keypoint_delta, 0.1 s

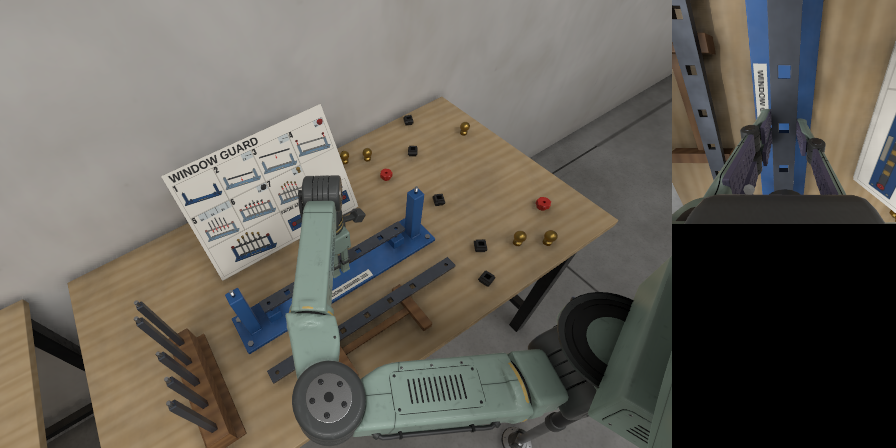R -77 794 488, 0 100 0, -53 0 85, 30. Base. Camera 874, -8 80 60, 100 9 0

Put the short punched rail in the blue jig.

R500507499485500525516500474 B500500500
